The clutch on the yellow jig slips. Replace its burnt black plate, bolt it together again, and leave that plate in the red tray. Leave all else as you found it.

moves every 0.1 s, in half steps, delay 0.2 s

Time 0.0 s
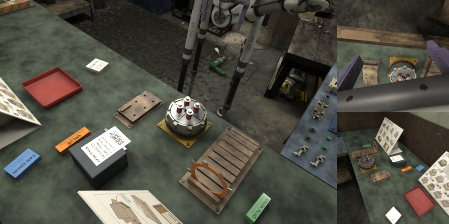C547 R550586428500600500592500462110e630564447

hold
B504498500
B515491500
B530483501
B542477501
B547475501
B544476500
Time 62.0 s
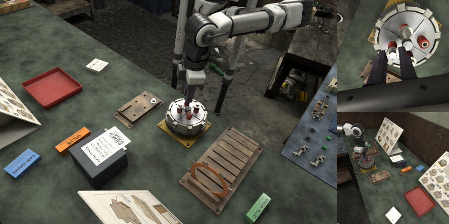C547 R524626379500600500499500400021e604571421

R500500500499622498500e501546480
R500500500500620500500
R501500497500620500500
R500500500500622500500e501508497
R500500500500622500500
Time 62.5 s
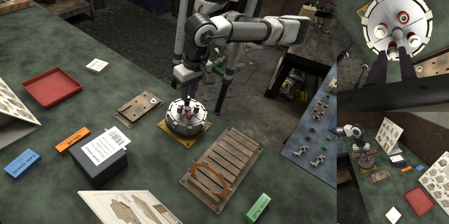C547 R524626379500600500411500453021e605582416

R500500500500622500500e503500501
R500502500500622500500e500500500
R500500500500622500500e500498500
R500500500500622500500e501496502
R500500500500622500500
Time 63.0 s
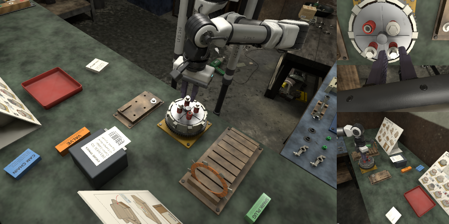C547 R524626379500600500418500557021e605584416

R500500500500620500500e501494504
R498500501500620500500
R500498500500622500500e499490503
R500500500500622500500e500498500
R502500499500622500500e501496502
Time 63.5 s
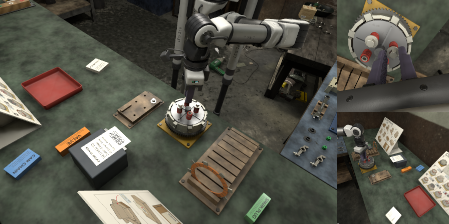C547 R524626379500600500512500599021e605584416

R500502500500622500500e500500500
R500500500500622500500
R500500500500622500500e500500500
R500500500500622500500e497500499
R500498500499614498479e497498499
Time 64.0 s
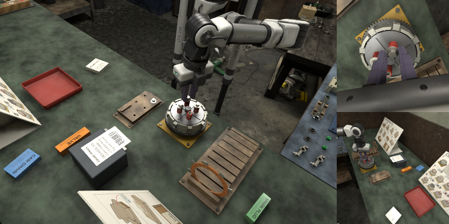C547 R524626379500600500594500535021e605585415

R498500501500574500500e500500500
R500500500500532500500
hold
hold
hold
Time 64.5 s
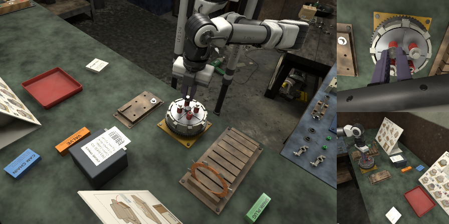C547 R524626379500600500592500460011e605584416

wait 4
R503500501
hold
hold
hold
R502500499499454498500
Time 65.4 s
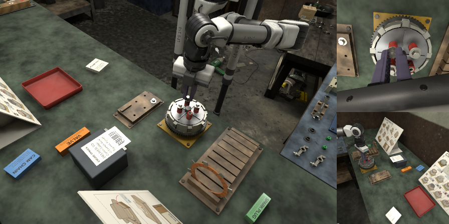C547 R524626379500600500592500460011e605585416

R500498500500408500500
R500498500500384500500
R500498500500382500500
R500498500500382500500
R502498499500384500500e500486506
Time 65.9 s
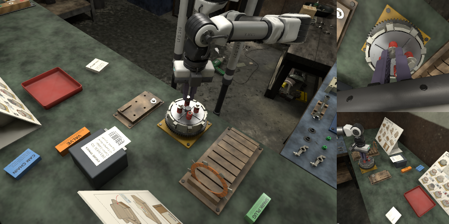C547 R524626379500600500598500521011e605580417

R500498500500384500500
R500498500500384500500e500500500
R501498502500382500500e501496502
R500498500500382500500e501508497
R500498500500382500500e501496502
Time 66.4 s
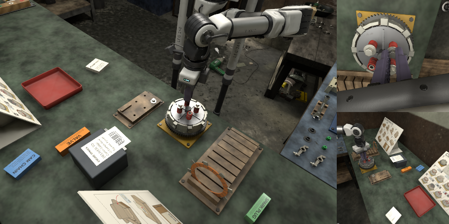C547 R524626379500600500531500595011e604575419

R500498500500384500500e502506499
R500498500500384500500e501494504
R500498500500384500500e502504499
R500498500500382500500e501496502
R500498500498382501500e501508497
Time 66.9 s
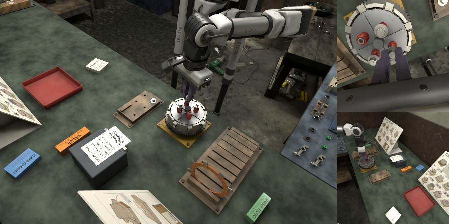C547 R524626379500600501434500575011e604575419

R500496500498382501500e501498502
R500496500500384500500e501498502
R502496499500384500500e499494503
R501496502500384500500e500500500
R501496502500382500500e500498500
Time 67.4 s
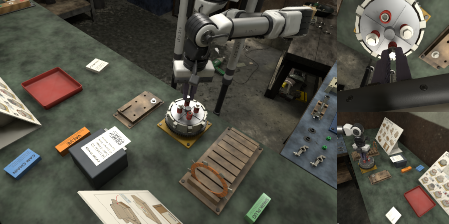C547 R524626379500600501402500480011e605575419

R500496500499382498500e499502498
R500496500499382498500e497498499
R500496500500390500500
R500500500500428500500
R500502500500470500500
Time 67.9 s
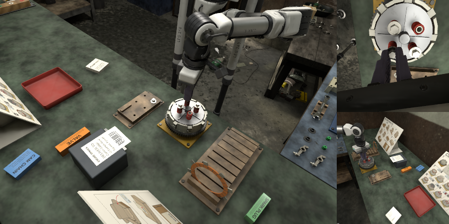C547 R524625379500600500468500405011e604575419

R500500500500492500500
hold
hold
hold
R500490500
R499478503500508500500
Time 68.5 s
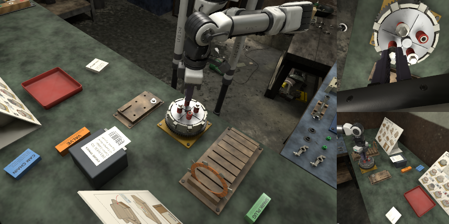C547 R524625379500600500491500400011e604572421

R487470510500540500500
R474470516500578500500
R464480523500604500500e479530469
R463490525500616500500
R461498528500620500500
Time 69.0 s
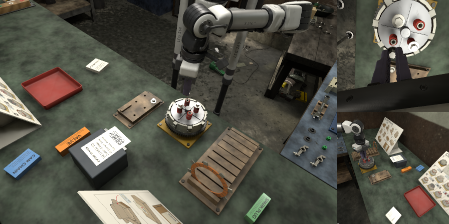C547 R522620381500600500464500407011e602572419

R461500528500622500500
R460500529500622500500e472514477
R459500527500620500500e469504480
R460500529500620500500e470500484
R460502529500622500500e468498484
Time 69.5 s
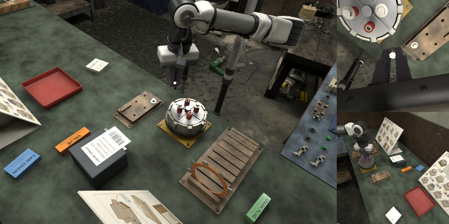C547 R512619388500600500401500486011e596580411

R459504527500622500500e466512479
R461506526500622500500e468502484
R461512526500622500500e467508483
R460516529500622500500e469500486
R460528529501622502500e466512483
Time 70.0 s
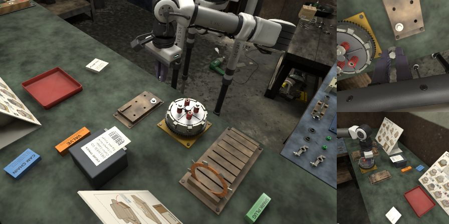C547 R501620395500600500442500581011e588581407

R461542526500620500500e466530479
R464568523500610500500e470542477
R467588521500596500500e476532483
R480586514500562500500e489528489
R491568505501528502500e495528493
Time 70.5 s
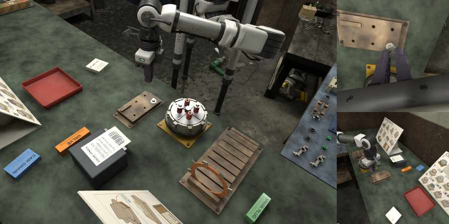C547 R491629402500600500543500590011e579586402

R500538500
hold
hold
hold
R500500500
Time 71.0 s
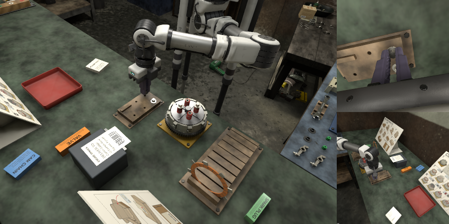C547 R488643404500600500567500575011e578592400

R497502499
R497504499
R499506498
R500508500
R500510500
R500512500499502498500
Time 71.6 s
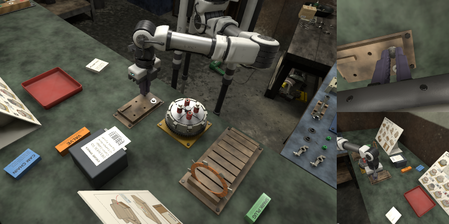C547 R488644404500600500567500575011e578592400

R500512500
R500510500500500500511
hold
hold
R500500500
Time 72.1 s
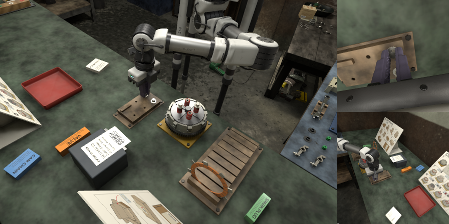C547 R488647404500600500567500574012e578593400

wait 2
R500490500
R500474500
R503444497500504500500
R512418491500508500500
R529404480500518500500
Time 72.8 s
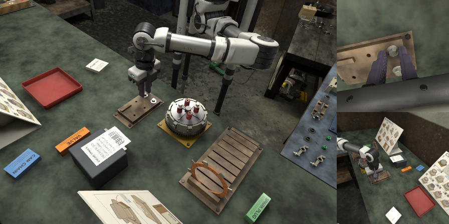C547 R488645404500600500567500574022e578592400

R548406469500530500500
R569426452500546500500e555468530
R584452441499556498500e568476536
R594476433499562498500e572480541
R595490431500564500500e568498538
